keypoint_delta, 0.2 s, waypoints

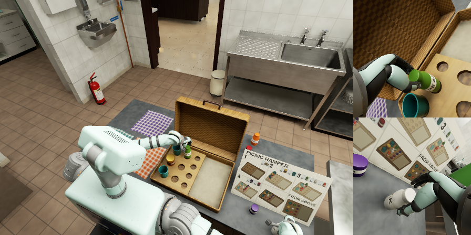R 476 1047 283, 0 100 0, 73 0 68, 69, tips 12 -1 105, 18 80 105, 3 80 106. L 25 1014 751, 3 100 0, -69 2 -72, 24, tips 11 -20 104, 16 -58 105, 3 -55 105. Base. Camera 1944, -3 70 71, 100 5 0

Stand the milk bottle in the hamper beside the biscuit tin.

R498500500516500513485500485t500510500i500489500m500489500 L499504500510499511488500489t503468487i501524491m501510496
